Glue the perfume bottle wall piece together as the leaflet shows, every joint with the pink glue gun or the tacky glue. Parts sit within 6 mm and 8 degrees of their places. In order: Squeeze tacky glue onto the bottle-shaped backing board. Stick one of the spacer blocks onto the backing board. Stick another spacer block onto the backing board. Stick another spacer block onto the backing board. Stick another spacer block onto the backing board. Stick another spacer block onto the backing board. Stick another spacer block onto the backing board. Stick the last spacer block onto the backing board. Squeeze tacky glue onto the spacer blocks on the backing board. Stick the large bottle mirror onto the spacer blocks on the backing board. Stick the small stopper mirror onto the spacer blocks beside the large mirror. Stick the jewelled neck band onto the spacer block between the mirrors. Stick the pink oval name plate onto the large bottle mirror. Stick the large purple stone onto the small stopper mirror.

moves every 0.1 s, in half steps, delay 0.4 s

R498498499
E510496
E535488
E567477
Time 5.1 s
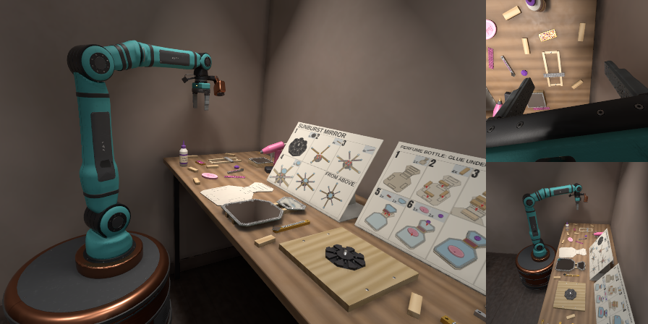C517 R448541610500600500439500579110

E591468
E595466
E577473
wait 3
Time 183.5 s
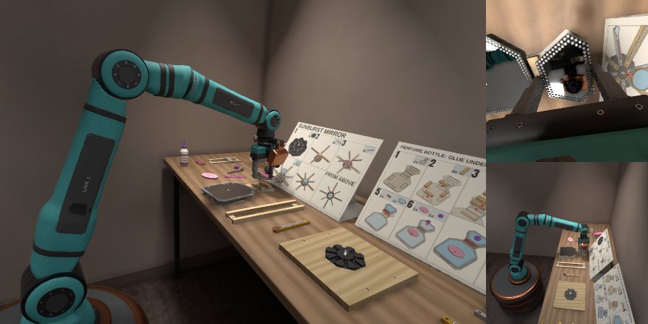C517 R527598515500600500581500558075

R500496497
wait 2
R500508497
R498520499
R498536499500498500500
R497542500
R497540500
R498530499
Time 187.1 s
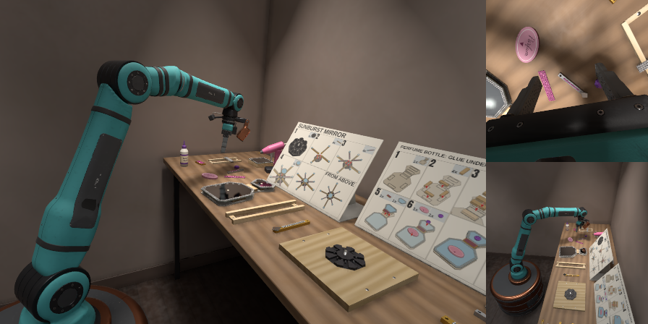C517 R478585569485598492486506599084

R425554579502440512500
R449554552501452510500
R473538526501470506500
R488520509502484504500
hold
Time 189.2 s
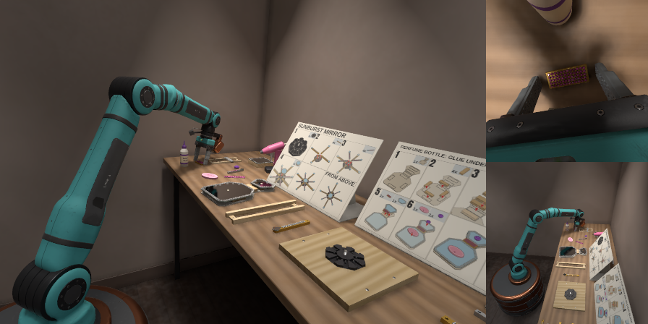C517 R451609591480597483434500575084

R500496497500500500460
R500496497500500500460
R498496499500500500460
R498496499500500500490
R498496499500500500490
R500490497500500500490
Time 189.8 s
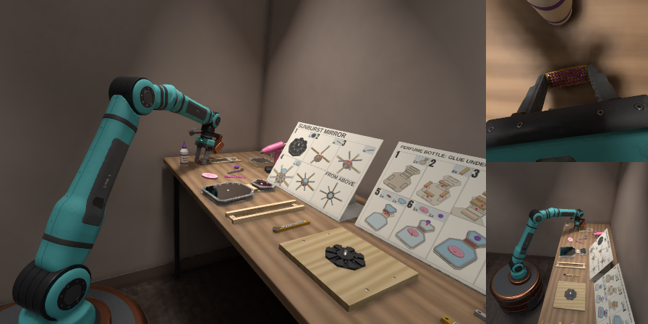C517 R451609591480597483434500575062

R500478497
R505458491
R514432481
R533418457501502498500
R556416424500504500500
R576426397500504500500
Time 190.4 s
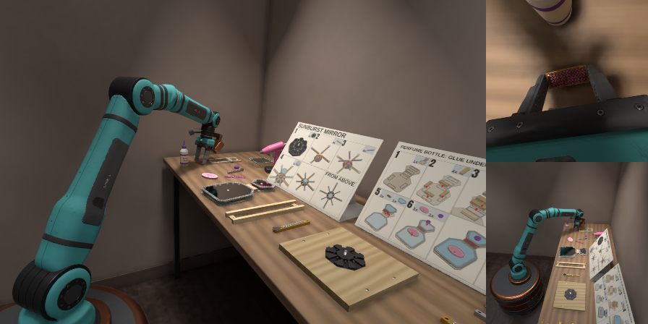C517 R451608591480596482434500575062

R590438380500504500500
R594450373
R598460371500504500500
R600468367
R601474365
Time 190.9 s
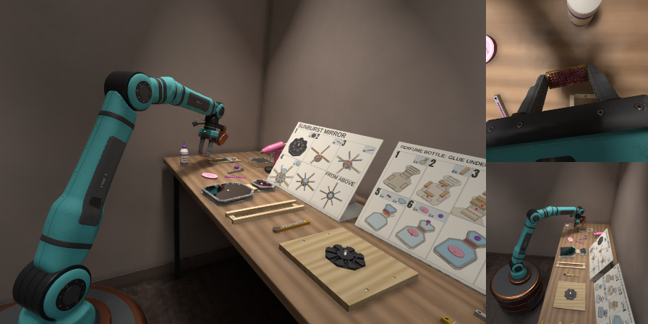C517 R460594580480597483436500577062

R601478366498502499500
R601484365498504499500
R600490365
R601496363
R601500363498502499500
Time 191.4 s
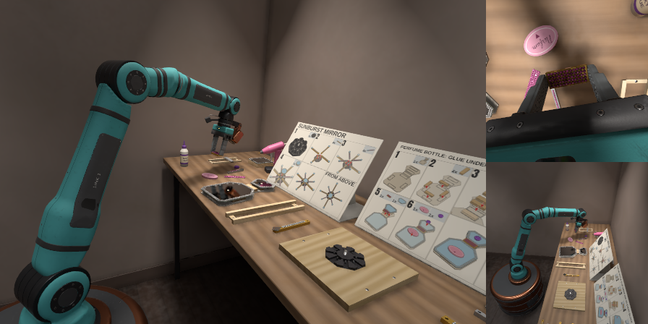C517 R479587555479597484437499578062

R601510366498504499500
R599520369
R593532375500504497500
R578544396
R556550425
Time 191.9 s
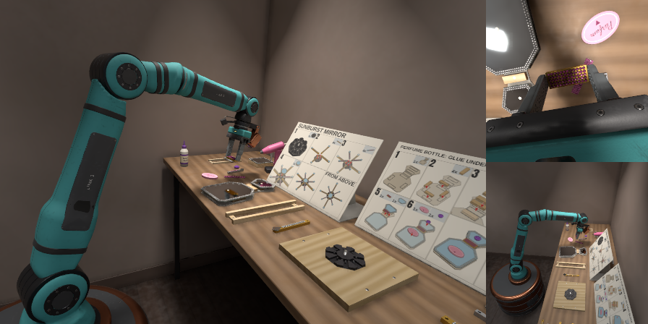C517 R499586529479596484439500579062

R533546455500502500500
R515530479
hold
hold
hold
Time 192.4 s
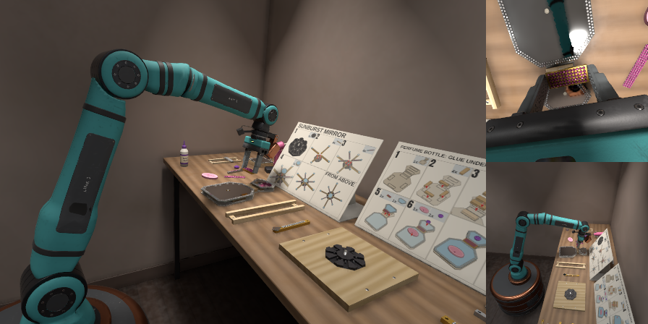C517 R515593508479597485441500581062

hold
R498508499
R498522499
R498536499
R498542499
R498538499
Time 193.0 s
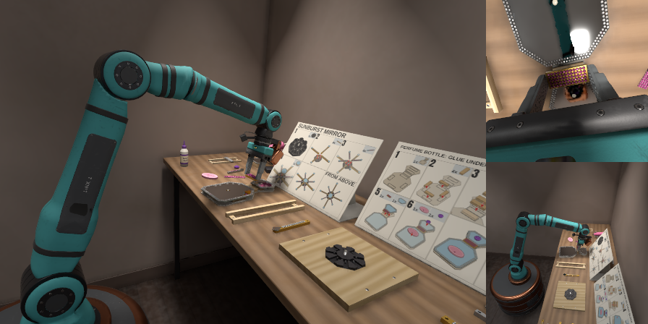C517 R516596506479597485442500581062

R498530499
R498518499
R500508500501500498515
hold
hold
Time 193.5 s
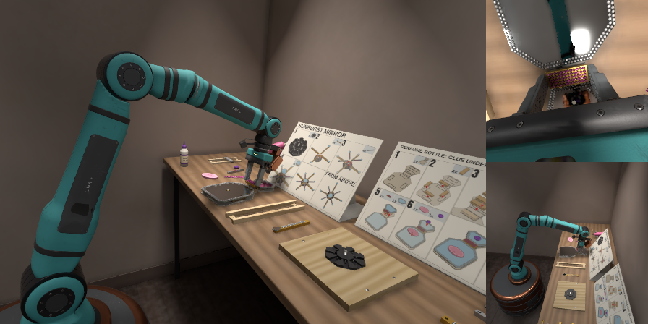C517 R516604506479596485442500581062

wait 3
R498484499
R498468499500498500500
R492442504503482500500
R483420510506464499500
R464414525510440500500
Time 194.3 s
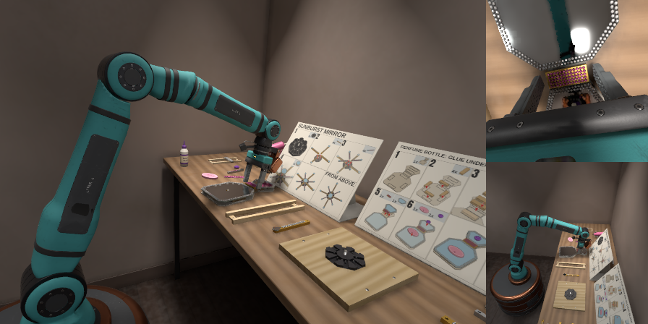C517 R516605506479597485442500581077

R441422539513420500500
R423440556514406500500
R411456565516400500500
R402470569516400500500
R398480572516400502500
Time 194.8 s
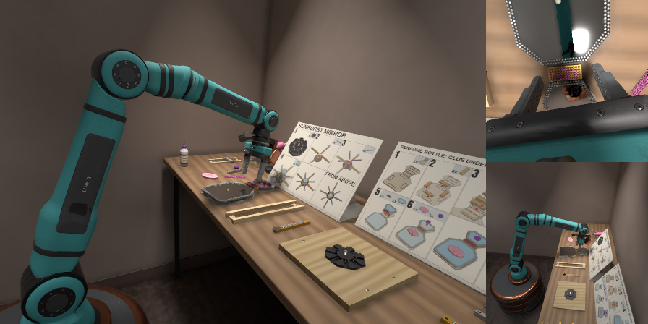C517 R513593508482597485426497567077

R396490574517400502500
R397500574516400502500
R397510573518400500500
R400522572518400501500
R410536565516404501500
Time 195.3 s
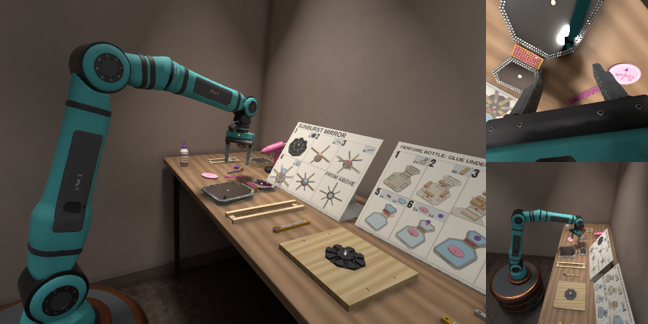C517 R495586521493599486400494506077

R424548555515410500500
R446552541513424501500
R464550525512442502500
R481534513507464501500
hold
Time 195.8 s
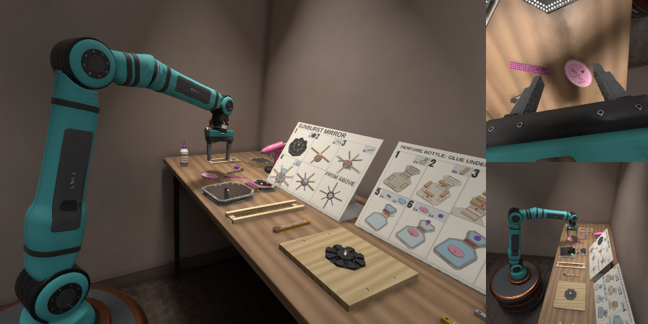C517 R476590536500600494419496441077

hold
hold
hold
R498516497500498500500
R498534497500496500500
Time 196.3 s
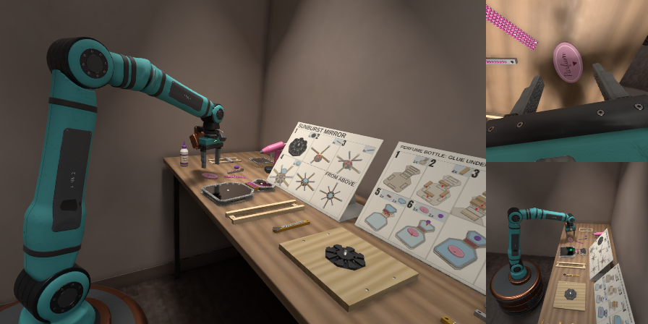C517 R470598540500600500442500418077

R497554495
R497562495500496500500
R498554497
R498540497
R499522498
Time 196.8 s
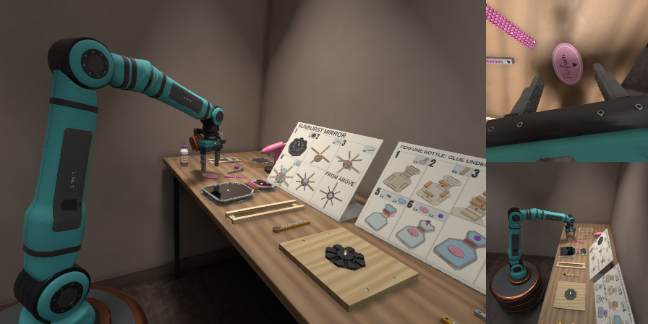C517 R470602540500600500444500417077

hold
hold
hold
hold
R501498497502500499460
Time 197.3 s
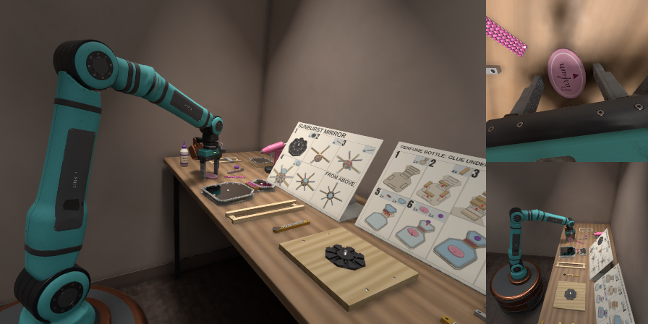C517 R470610540500600500445500417077

R501498497502500499460
R501496497500500500460
R499496498501500502490
R499490498501500502490
R499480498500500500490
R502456492500502500500
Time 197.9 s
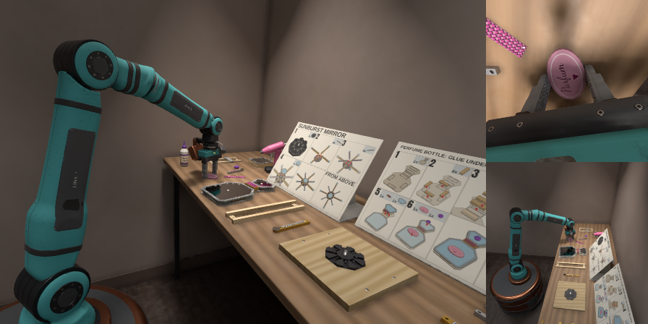C517 R470610540500600500445500417053

R507430481500506500500
R520410455500512500500
R539404423500518500500
R553416392500522500500
R564430368500524500500
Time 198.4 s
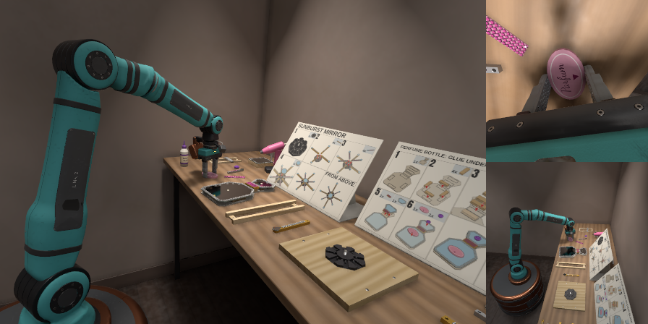C517 R470607540500600500444500417053

R569450356500526500500
R572466347499526498500
R572488348499528499500
R569512354499526499500
R556532377499524499500
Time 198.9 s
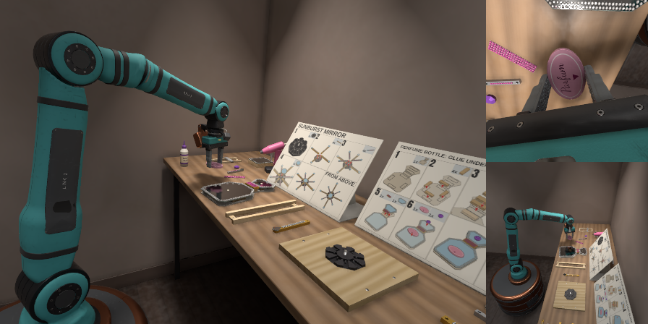C517 R478591523499600501434500425053

R542550409498520499500
R525548445498514499500
hold
R503514490498504499500
R501502496
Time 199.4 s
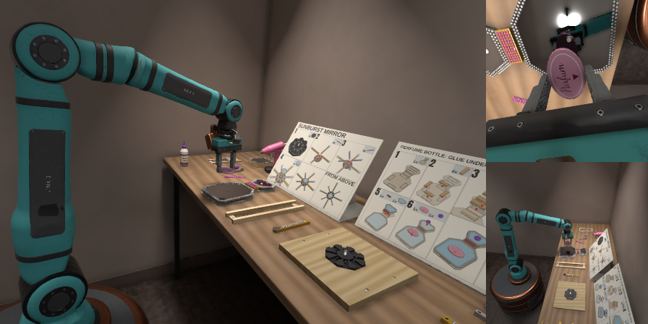C517 R492591495499600501422500437053

hold
hold
hold
R498510499
R498522499
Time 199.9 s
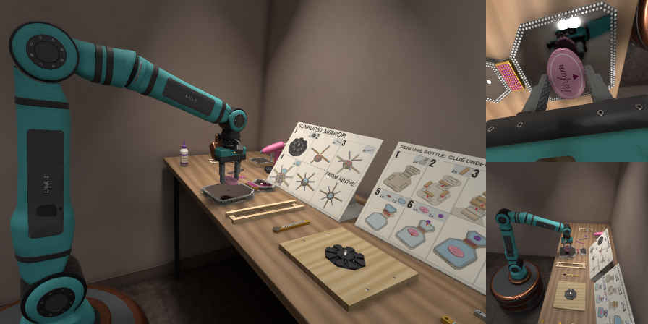C517 R494597491500600500419500442053

R498536499
R498544499
R498540499
R498532499
hold
R498508499500500500515
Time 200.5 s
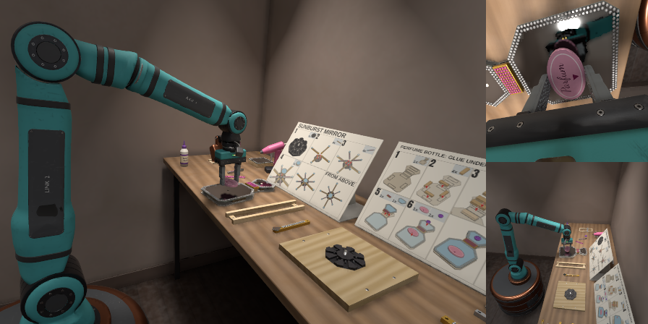C517 R494600491500600500419500442053

hold
hold
hold
R498498499
hold
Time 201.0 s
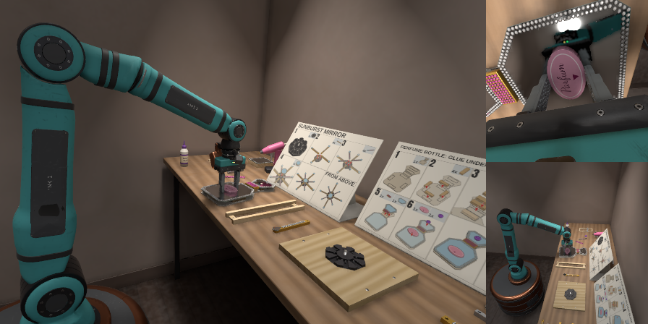C517 R494606490500600500419500442066

hold
R498486499
R499472502
R499444509500496500500
R500422524500490500495
R504414560500482500500
R506418596500474500496
R507434630500470500500
R508450648500470500500
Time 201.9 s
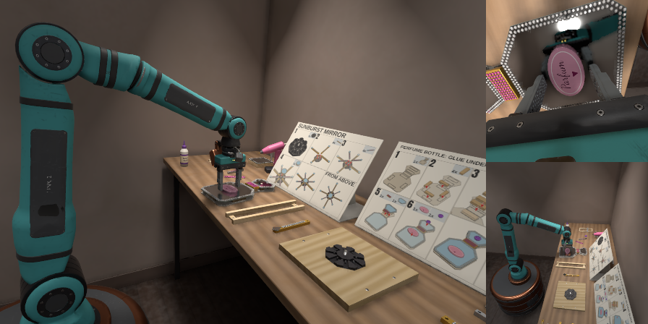C517 R494601491500600500419500441067

R508464657500470500500
R509474661501472501494
R508484662501472501500
R510490662503472500500
R508498662502472499500
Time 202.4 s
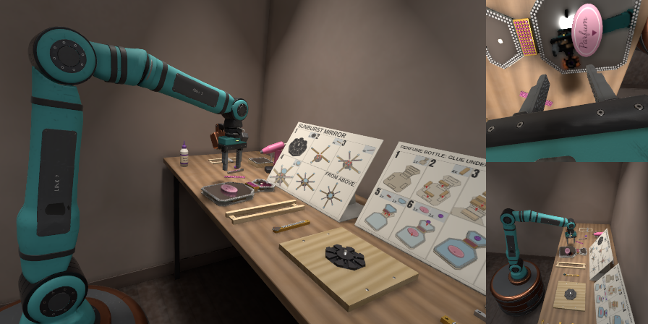C517 R496587512500600500431500428058

R509504662502472499500
R508514661502472499500
R508524657503472501497
R509538649503470501500
R508548633503470501500
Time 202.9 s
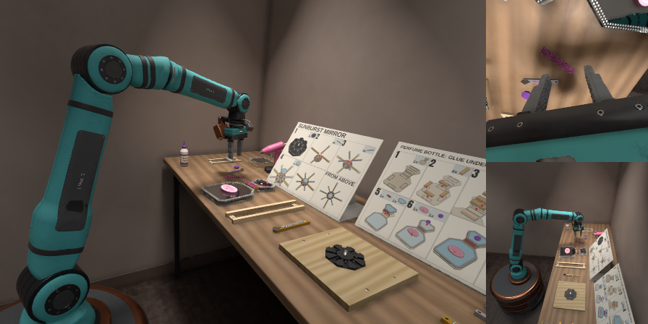C517 R498585544500600500446500416052

R507556600500474500500
R504554566500480500500
R502540533
R500522513502494499500
hold
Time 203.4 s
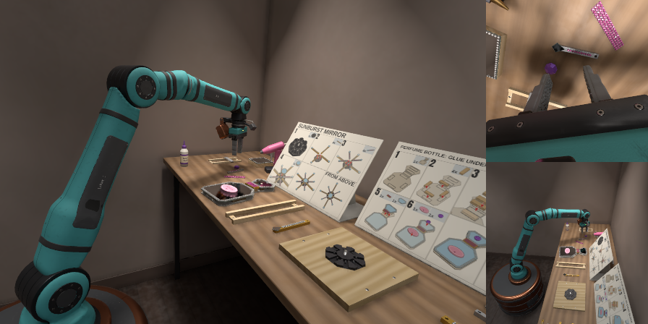C517 R499591574500600500463500407049

R499498498
hold
hold
hold
hold
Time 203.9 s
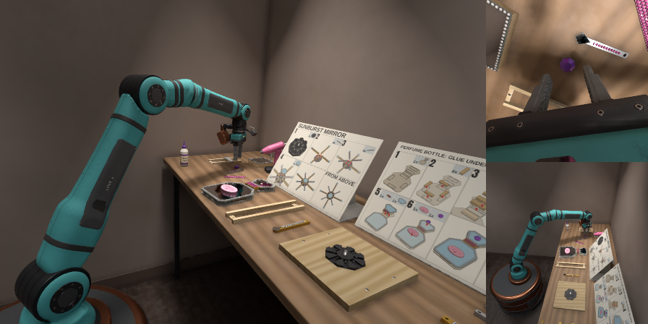C517 R500598580500600500470500405049

hold
R501496496
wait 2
R499514498500502500500
R497534499500506500500
R497554499
R497560497500506500500
R499552496
R499540496
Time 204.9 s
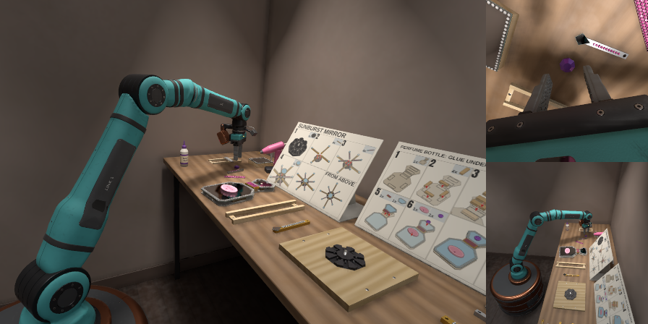C517 R500599580500600500470500405049

R499522498
hold
hold
hold
hold
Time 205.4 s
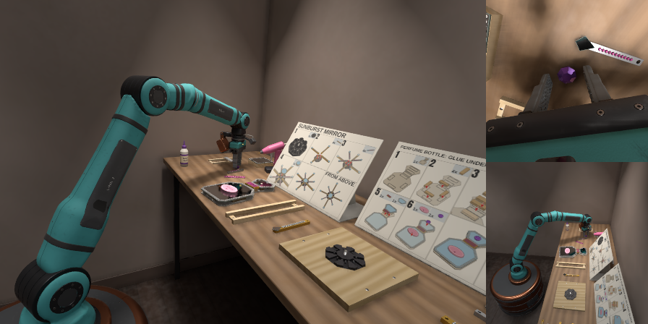C517 R500609580500600500467500406049

R499496498500500500460
R499496498500500500460
R499496498502500499460
R499498498502500499490
R499490498500500500490
R499478498500500500490
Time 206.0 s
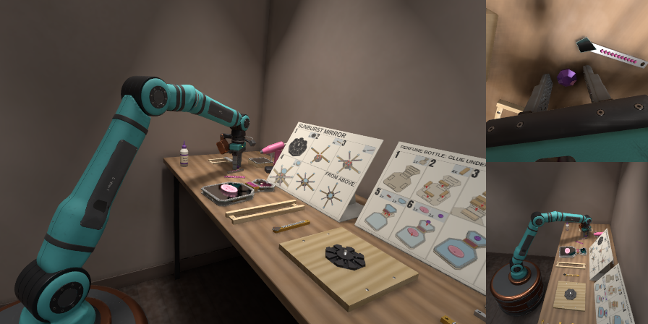C517 R499610580500600500467500406031

R503454490500504500500
R508426476500510500500
R522406448500520500500
R537402411500528500500
R550412378500532500500
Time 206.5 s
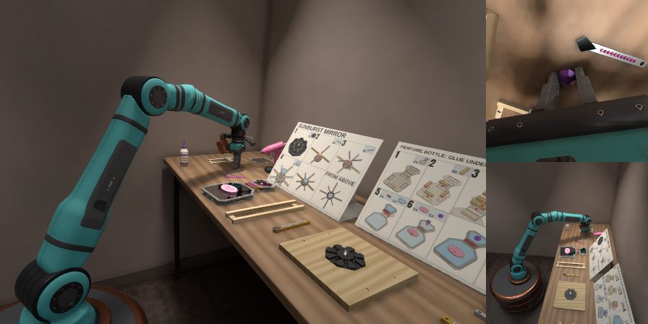C517 R499609580500600500467500406026

R559428357500534500500
R563444345500534500500
R566460341500534500500
R567474337500536500500
R568488336499536498500
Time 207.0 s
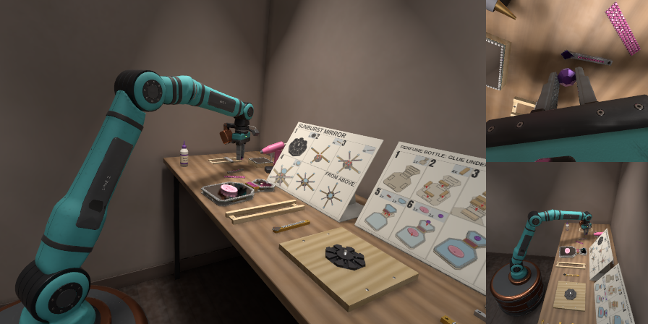C517 R505593567500600500453500412026

R565504339499536498500
R563524346497536500500
R553542370497534500500
R539556404499530499500
R522552442498520499500
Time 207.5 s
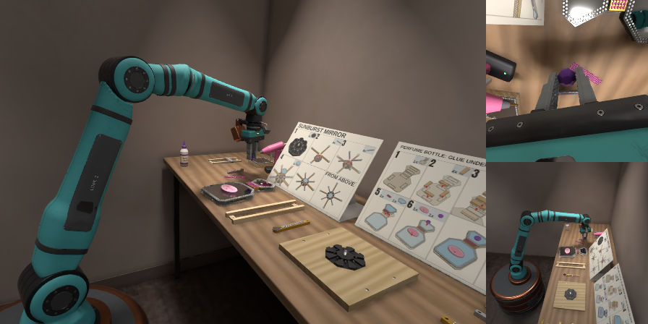C517 R518587536500600501433500426026

R510534472
hold
R501504496500502500500
R498500499
hold
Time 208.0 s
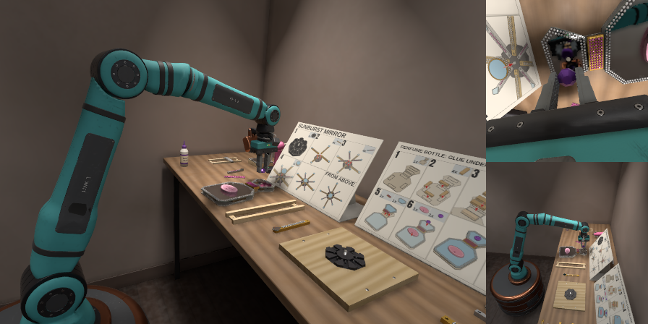C517 R527595515500600500420500440026

hold
hold
hold
R497498500
hold
hold
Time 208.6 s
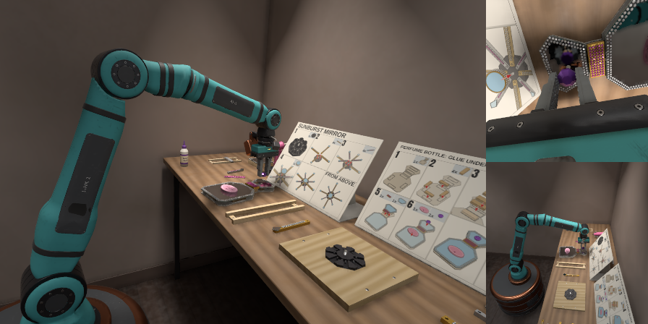C517 R528597514500600500419500442026

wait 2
R498508499
R497520500
R497536500
R499542502
R498540499
R498530499
R498516499
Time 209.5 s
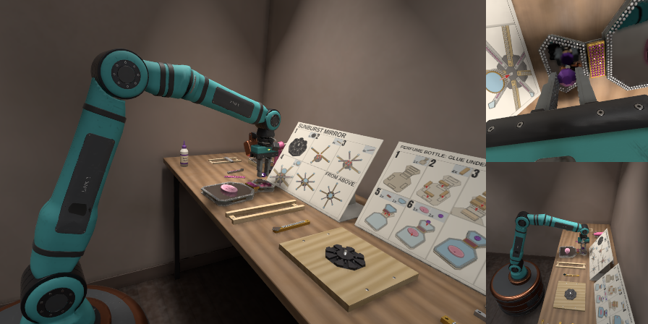C517 R527599514500600500419500442026

R498506499501500498516
hold
hold
hold
hold
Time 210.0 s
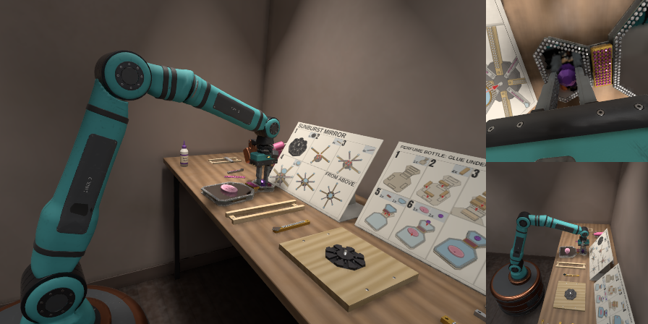C517 R527605514500600500419500442030

hold
R498488499
R498476499
R498456499
R498440499500500500506
R500424500
R500414500500500500520
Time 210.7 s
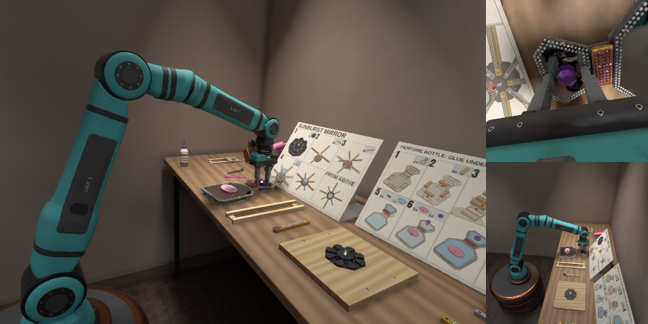C517 R527605514500600500419500442042

R500406500
R498400499500500500526
R498396499
R498398499500500500506
R498408499
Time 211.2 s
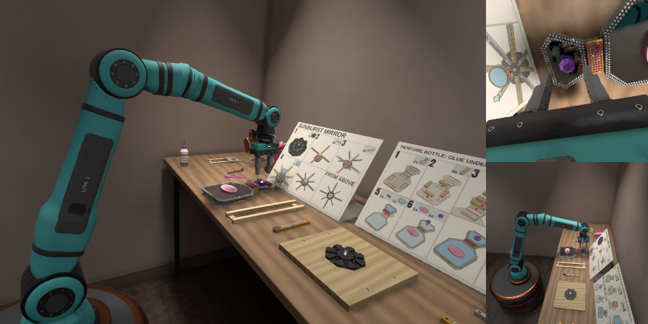C517 R527591514500600500419500442062

R500426497
R500452497
R498474499
hold
hold
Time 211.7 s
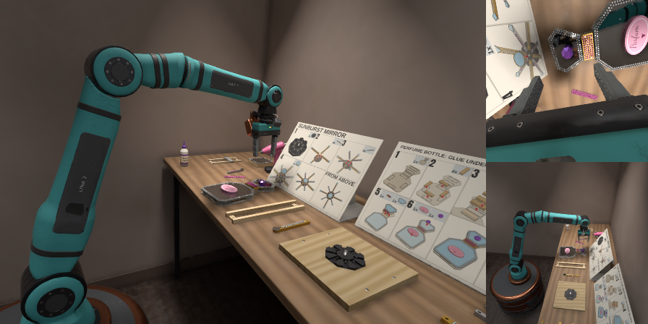C517 R527572514500600500419501441080

hold
hold
hold
hold
hold
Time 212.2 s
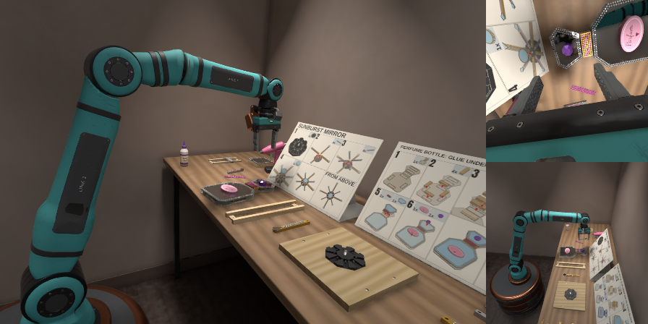C517 R527569514500600500419500442080

hold
hold
hold
hold
hold
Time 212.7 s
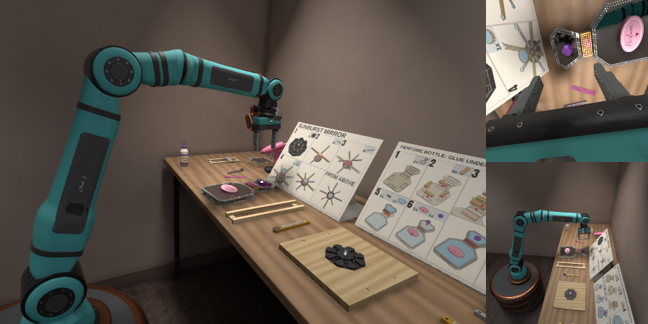C517 R527569514500600500419500442080

hold
hold
hold
hold
hold
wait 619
done
